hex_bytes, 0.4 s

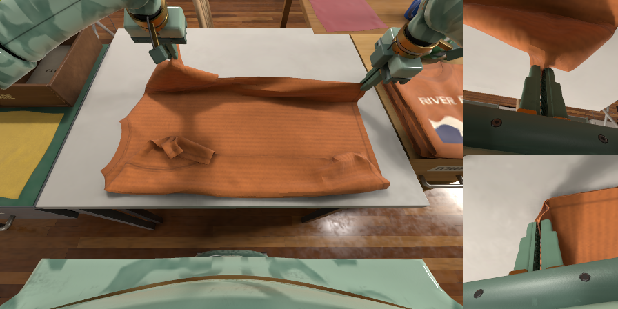R 361 363 396, -1 98 18, -3 18 -98, 4. L -153 309 447, -1 91 42, -100 -1 1, 4. Base. Head 0 63. Camera 1199, 0 89 45, 100 0 0

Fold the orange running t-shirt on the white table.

8078E07B68F78017FEF2D9A17FA70C7FE72C7FEF1D800800800800800
